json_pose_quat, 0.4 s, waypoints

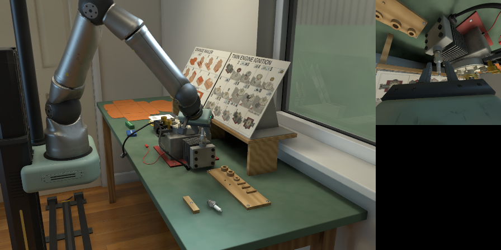R 507 -114 154, 47 48 -74, -72 70 0, 33. Base. Camera 42 -1212 539, 33 90 -29, 94 -35 0
{"arm": {"position": [0.507, -0.114, 0.154], "rotation": [0.330, -0.364, 0.860, 0.140], "gripper": 0.033}, "base": [0.000, 0.000, 0.000]}

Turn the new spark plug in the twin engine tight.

{"arm": {"position": [0.509, -0.109, 0.145], "rotation": [0.130, -0.387, 0.911, 0.056]}}
